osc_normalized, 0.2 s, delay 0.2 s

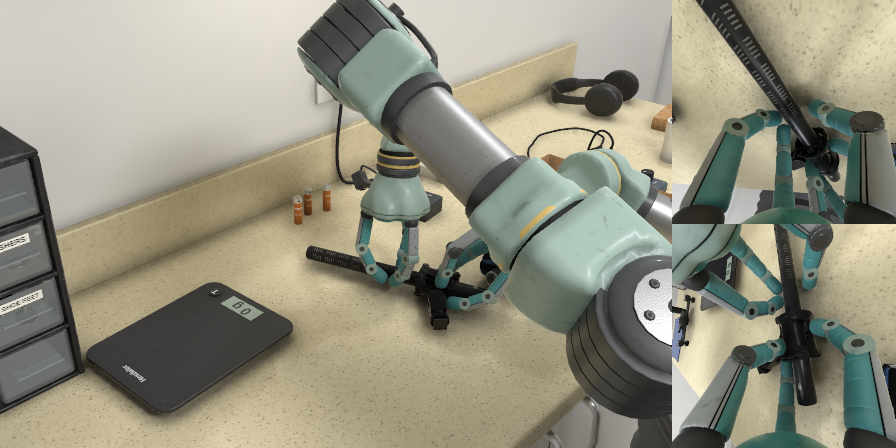R 471 303 943, -4 77 -63, 18 -62 -77, 33, tips 0 -2 145, 39 19 149, -22 18 149. L 505 376 934, -18 5 -98, 87 -46 -18, 26, tips 0 40 146, 10 -5 146, -10 -6 147. Camera -389 438 1514, 87 1 -49, 2 -100 0

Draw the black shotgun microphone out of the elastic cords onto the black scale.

[0.000, 0.000, 0.000, 0.000, 0.000, 0.000, 0.75, 0.000, 0.000, 0.000, 0.000, 0.000, 0.000, 0.000, 0.000, 0.000, 0.000, 0.000, 0.000, 0.000, 0.000, 0.000, 0.81, 0.000, -0.015, 0.000, -0.010, 0.004, 0.001, 0.012, 0.004, -0.002]
